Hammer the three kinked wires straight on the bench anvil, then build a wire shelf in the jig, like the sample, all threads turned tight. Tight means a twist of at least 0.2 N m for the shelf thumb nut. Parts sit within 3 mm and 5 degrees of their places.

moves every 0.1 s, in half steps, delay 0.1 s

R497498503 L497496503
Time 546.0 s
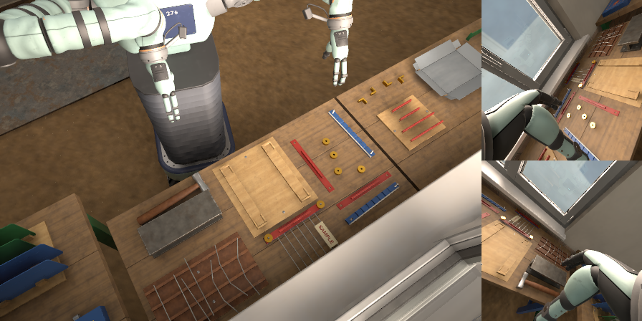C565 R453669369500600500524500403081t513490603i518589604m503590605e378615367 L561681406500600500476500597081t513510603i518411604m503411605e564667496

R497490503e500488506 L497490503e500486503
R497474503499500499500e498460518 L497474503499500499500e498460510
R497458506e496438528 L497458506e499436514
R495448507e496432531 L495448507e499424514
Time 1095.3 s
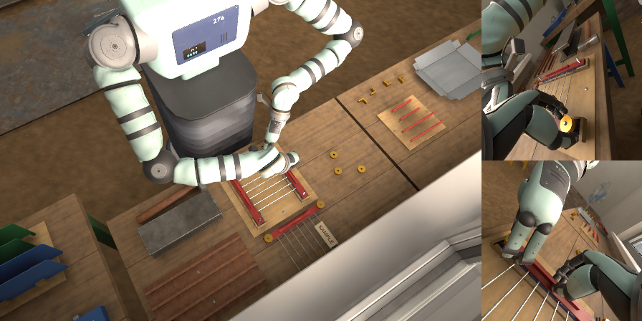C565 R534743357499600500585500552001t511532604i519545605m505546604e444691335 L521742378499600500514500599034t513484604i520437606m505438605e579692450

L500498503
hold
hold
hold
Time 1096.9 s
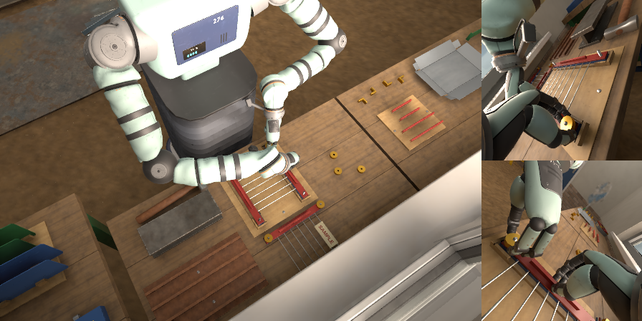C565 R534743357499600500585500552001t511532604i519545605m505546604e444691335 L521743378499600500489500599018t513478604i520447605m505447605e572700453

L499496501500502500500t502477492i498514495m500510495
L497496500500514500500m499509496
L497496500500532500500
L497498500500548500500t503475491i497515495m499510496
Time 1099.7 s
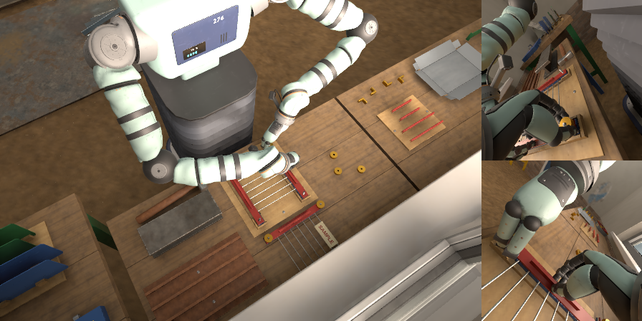C565 R534743357499600500585500552001t511532604i519545605m505546604e444691335 L520743378499600500559501581015t517476604i517448605m504448605e588677443

Rt503518493i498490496
Lt490470486i499517493m499511495
hold
hold
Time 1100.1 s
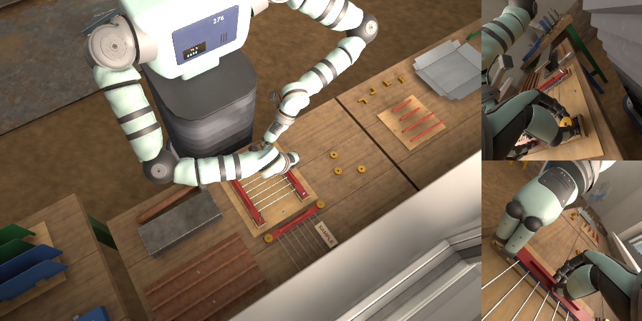C565 R534743357499600500585500552001t512532604i520546605m505546604e444691335 L520743378499600500559501581015t516476604i519449605m506448605e588677443

hold
hold
Lt489470486i498515494m499512495
hold
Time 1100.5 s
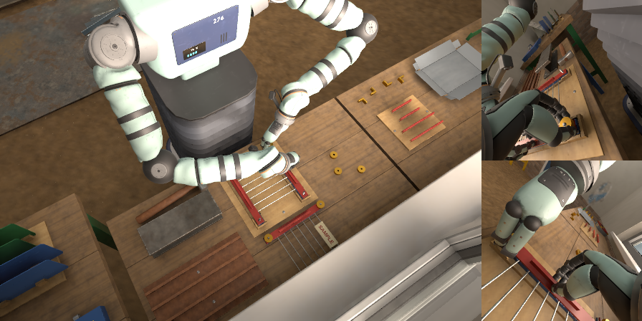C565 R534743357499600500585500552001t512532604i520546605m505546604e444691335 L520743378499600500558501581015t516476604i520449605m505448605e588677443

hold
hold
Li497514494m500513493
L502498496500512497500
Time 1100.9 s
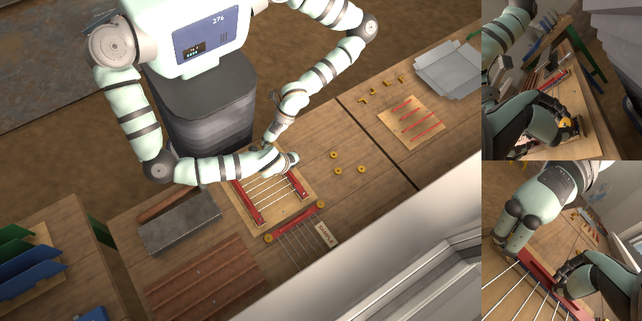C565 R534743357499600500585500552001t512532604i520546605m505546604e444691335 L520743378499600500558501581015t514476604i521450605m504448605e588677443

L502498496500534497500
L504498496499540499500
Li498511496m500515494
hold
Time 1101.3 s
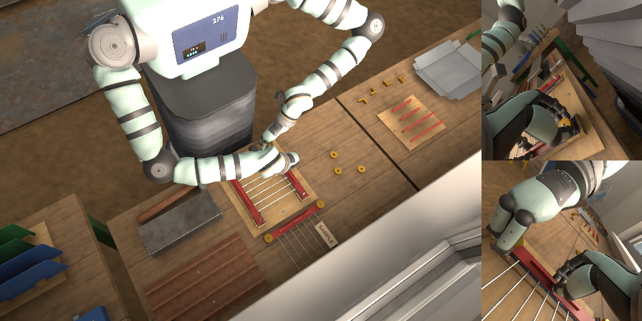C565 R534743357500600500585500552001t512533604i520546605m505546604e444691335 L520743379499600500574501568014t516475604i520452604m504447605e589671437

hold
L505498493
hold
hold
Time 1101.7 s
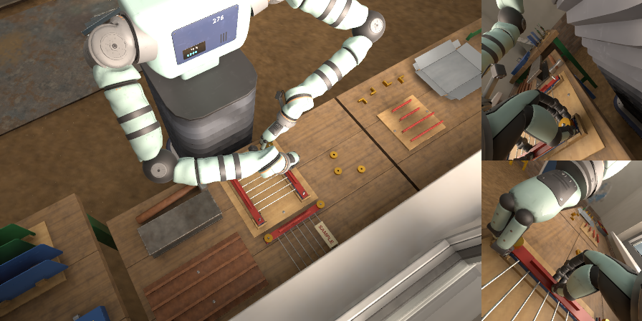C565 R534743357500600500585500552001t511532604i520546605m505546604e444691335 L520743379499600500574501568013t516475604i520452605m504446605e590671437

hold
Lt496483494i499506498m500509496
Lt499498500i500501500m500501500
Lt499501500i500499500m500499500
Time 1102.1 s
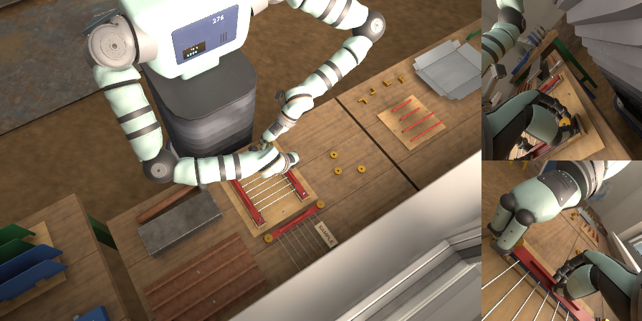C565 R534743357499600500585500552001t512532604i520546605m505546604e444691335 L520742378499600500574501568014t518475604i521451605m504447605e590671437

Lt497501500i499499500m500498501
Lt497501499i499499499m500497500
Lt497502500i499498500m500497500
Lt496507500i500490500m500492500
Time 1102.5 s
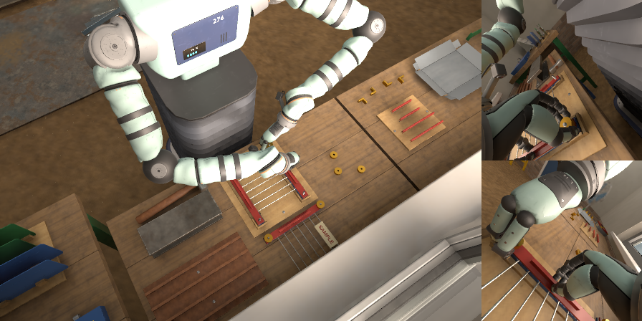C565 R534743357499600500585500552001t512532604i520546605m505546604e444691335 L521742378499600500574501567019t518478604i521449605m504444606e590671437

Lt494511500i500485500m501491500
L499498499500502500500t494510500i499487500
Lt497503500i499495500
Lt500499500
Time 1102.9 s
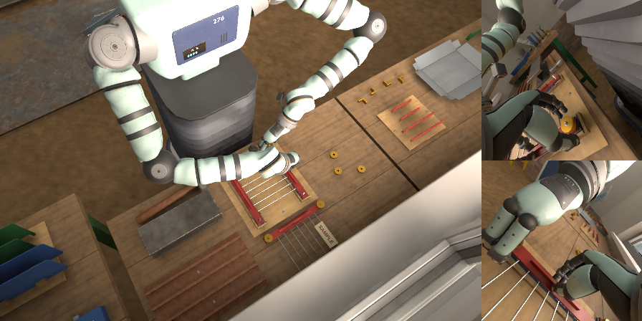C565 R534743357499600500585500552001t512532604i520546605m505546604e444691335 L521743377499600499575501566041t512489604i520434605m505435606e590670436

Lt501497500
L500488503
L501468504501498499500
L515460511501490499500
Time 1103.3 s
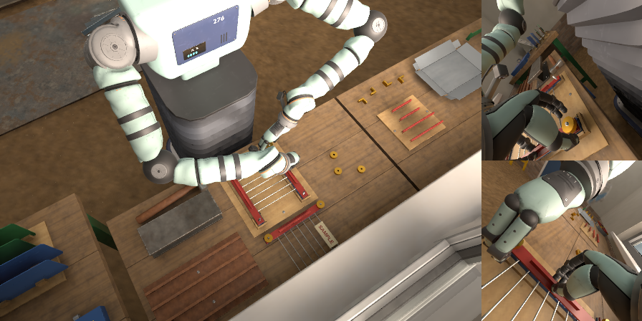C565 R534743357499600500585500552001t512532604i520546605m505546604e444691335 L521741378499600500575500567039t513486604i520435605m505435606e590670437

L537468526500480500500
L558482534500470500500
L565492527500466500500
L565498512500466500500
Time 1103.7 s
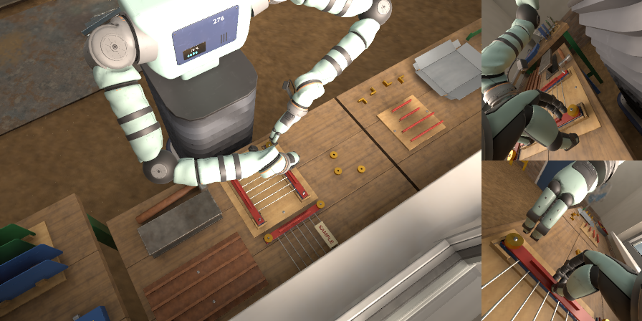C565 R534743357499600500585500552001t512532604i520546605m505546604e444691335 L533735384500600500559500581038t513486604i520435605m505435606e593663451

L563498492500466500500
L564498475499466499500
L563498462500466497500
L563498456501466499500
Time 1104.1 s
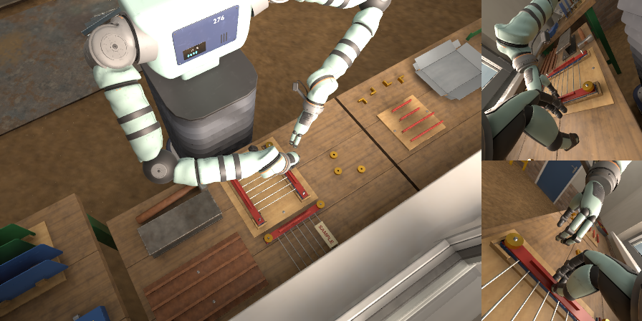C565 R534743357499600500585500552001t512532604i520546605m505546604e444691335 L546735380500600500539500592038t513486604i520435605m505435606e594661456

L563498453500466500500
L563496451499466499500
L563496453499466499500
L563496453499466499500e498506477
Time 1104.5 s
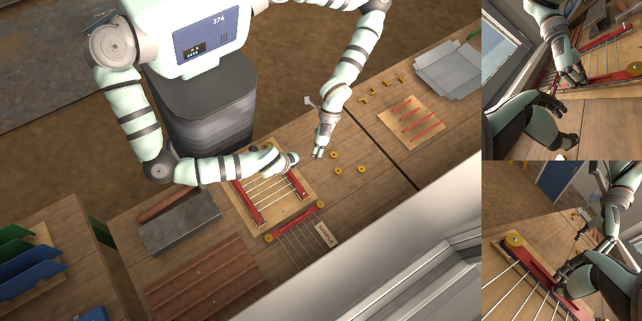C565 R534743357499600500585500552001t512532604i520546605m505546604e444691335 L560735370499600500514500599038t513486604i520435605m505435606e594662454

L562496452499464499500
L559502455499466499500
L554510459501470499500
L541518468501478499500
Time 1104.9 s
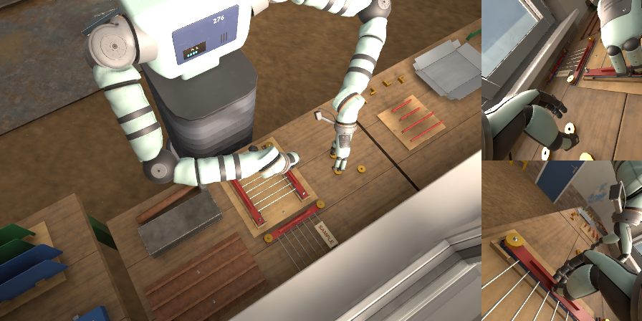C565 R534743357499600500585500552001t512532604i520546605m505546604e444691335 L574736360499600500488500599038t513486604i520435605m505435606e593664449

L518528484499490499500
L503528497499496499500
L499514501
hold
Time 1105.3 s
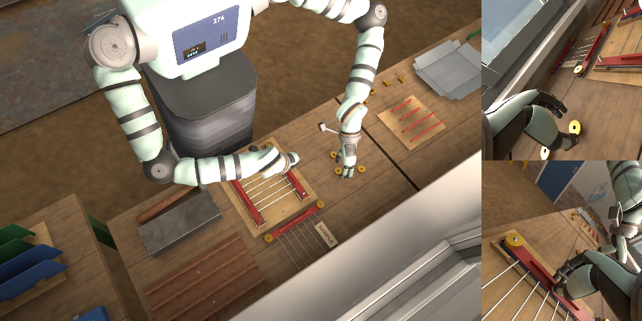C565 R534743357499600500585500552001t512532604i520546605m505546604e444691335 L579742356499600500480500598038t513486604i520435605m505435606e591669445

hold
hold
hold
hold
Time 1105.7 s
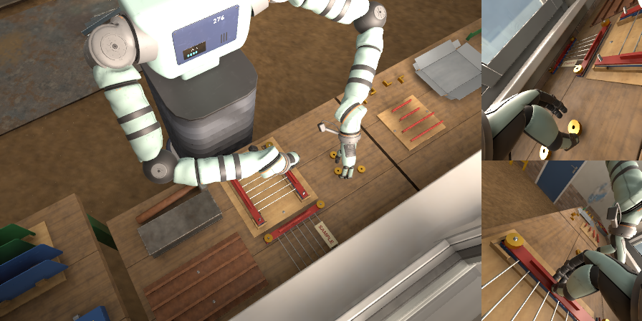C565 R534743357499600500585500552001t512532604i520546605m505546604e444691335 L579742356500600500480500598038t513486604i520435605m505435606e591669445

L499510501499502499500
L499522501
L500524500499500499500
L500520500
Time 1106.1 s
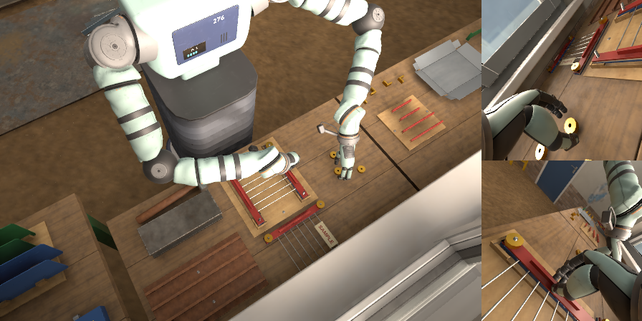C565 R534743357499600500585500552001t512532604i520546605m505546604e444691335 L579747356500600499481501598038t513486604i520435605m505435606e590672445

L499510501
hold
hold
L497496500
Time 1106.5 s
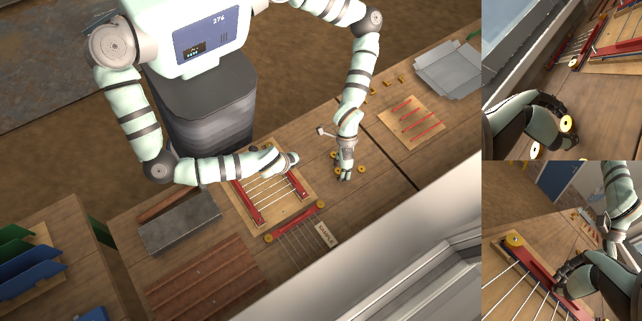C565 R534743357499600500585500552001t512532604i520546605m505546604e444691335 L579748357500600499480501598038t513486604i520435605m505435606e590673445

hold
Lt500498500i500503500m500503500
Lt500496500i500505500m500506500
Lt500496500i500505500
Lt500496500i500505500m500506500
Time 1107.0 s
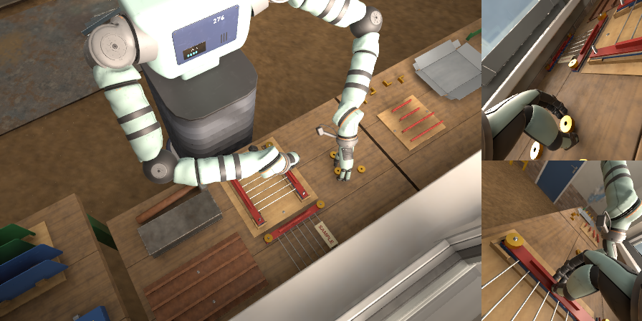C565 R534743357499600500585500552001t512532604i520546605m505546604e444691335 L579748356500600499480501598034t513484604i520438605m505438606e590673445

Lt500496500i500505500m500506500
Lt500496500i500505500m500506500
Lt500496500i500505500m500506499
Lt500496500i500505500m500506499
